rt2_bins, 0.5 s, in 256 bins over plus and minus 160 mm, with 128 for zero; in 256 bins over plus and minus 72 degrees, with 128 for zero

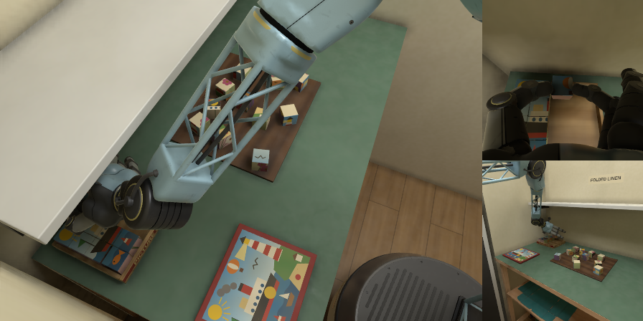R 926 368 92, 78 9 -62, 16 -99 6, 32, tips 0 -29 158, 30 110 168, 0 26 160, -30 110 168. Camera 482 459 738, 29 -45 -84, -83 -56 1

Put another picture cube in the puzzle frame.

0 130 131 103 128 128 128 227 128 128 128 128 128 128 128 128 128 128 128 128
